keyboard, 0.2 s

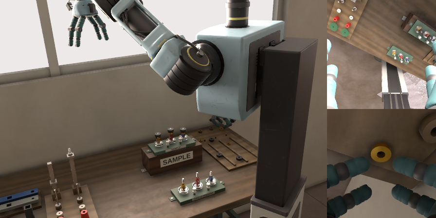R 292 755 1563, 15 97 18, -77 0 63, 21, tips 19 -19 109, 19 19 109, -19 19 109, -19 -19 109. L -273 171 1114, 0 100 0, 60 0 80, 112, tips 19 66 131, 19 -66 131, -19 -66 131, -19 66 131. Base. Camera 777, -2 37 93, 100 5 0

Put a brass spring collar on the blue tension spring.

R> f3 w1 x2 thumb 0 3 0 index 0 -3 0 middle 0 -3 0 ring 0 1 -1
